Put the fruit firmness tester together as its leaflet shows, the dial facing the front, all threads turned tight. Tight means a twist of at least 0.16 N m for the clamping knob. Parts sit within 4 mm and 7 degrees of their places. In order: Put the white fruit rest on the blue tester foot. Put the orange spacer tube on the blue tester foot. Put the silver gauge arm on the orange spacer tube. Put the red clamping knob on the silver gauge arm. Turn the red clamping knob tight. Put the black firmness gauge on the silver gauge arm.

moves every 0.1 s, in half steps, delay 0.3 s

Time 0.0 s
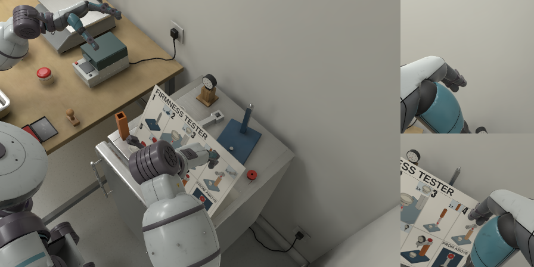C557 R508720355500600500579500561119t521486652i530630654m506630655e522707237 L434703480587535466456526414119t521513652i530370654m506370654e291771466

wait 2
R500502500
Re500496497 L500502500e500500497
Re498492496 Le499500494
Re497490495 Le501500493
Re497490495 Le501500493
Re498488493 Le499498492
Re496486492 Le500498490
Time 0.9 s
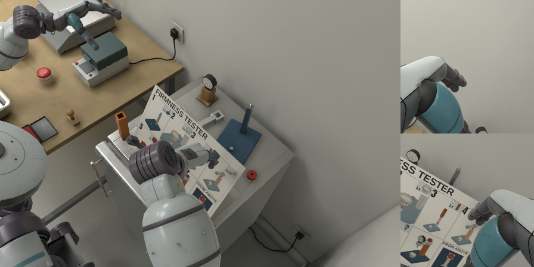C557 R508720355500600500579500561119t521486652i530630654m506630655e522706236 L434703480587535466456526414119t521513652i530370654m506370654e291771465

Re496484492 Le500498487
R500502500e496482492 L500502500e500498487
Re495480491 Le498496486
Re495480491 Le500496484
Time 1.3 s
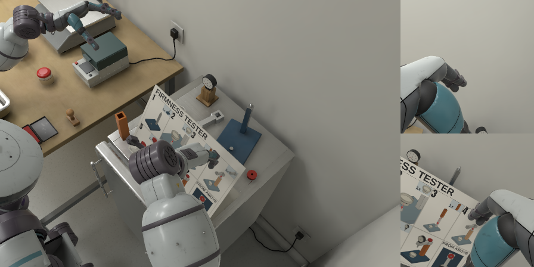C557 R508720355500600500579500561119t521486652i530630654m506630655e521703235 L434703481587535466456526414119t521513652i530370654m506370654e291771464

Re495478491 Le499494482
Re495476491 Le501494480
Re494474488 Le499494479
R500502500e494474488 L500502500e499492479
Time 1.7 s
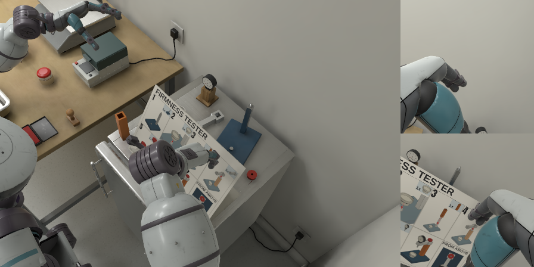C557 R508720355500600500579500561119t521486652i530630654m506630655e520699233 L434703481587535466456526414119t521513652i530370654m506370654e291771461

Re495474491 Le499492479
Re495476491 L500502500e499492479
Re496476492 Le499492479
Re496476492 Le499490479
